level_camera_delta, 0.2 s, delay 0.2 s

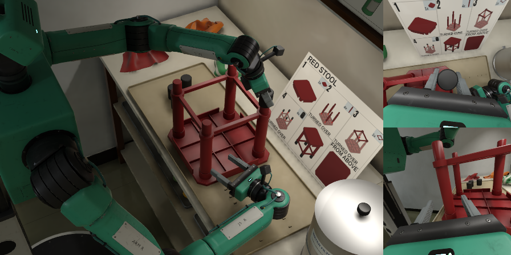R 95 1255 1028, -72 0 69, 69 0 72, 71. L 229 1097 1167, 42 91 7, 16 0 -99, 41. Base. Camera 1378, 0 73 69, 100 0 0

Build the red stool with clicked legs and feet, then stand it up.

R500500500500500500500 L500539500500500500490 B500500500
